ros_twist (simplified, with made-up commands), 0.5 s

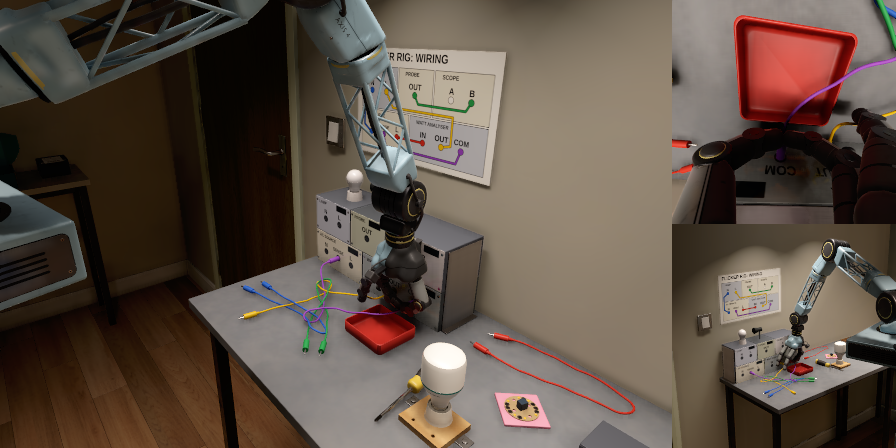R 759 -225 44, 14 1 -99, 16 99 4, 0, tips 0 -12 160, 30 97 175, 0 8 162, -30 95 176. Base. Camera -19 -688 620, 71 59 -38, 64 -77 -1

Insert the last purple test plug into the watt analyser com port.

twist: {linear: {x: 0.000, y: -0.001, z: -0.011}, angular: {x: 0.00, y: 0.00, z: 0.00}}
gripper: {position: 0.000}
thumb: {thumb_x: 0.000, thumb_y: 0.000, thumb_z: 0.000}
index: {index_x: 0.000, index_y: -0.002, index_z: 0.000}
middle: {middle_x: 0.000, middle_y: 0.000, middle_z: 0.000}
ring: {ring_x: 0.000, ring_y: -0.003, ring_z: 0.002}
cmd_vel: {linear: {x: 0.000, y: 0.000}, angular: {z: 0.000}}
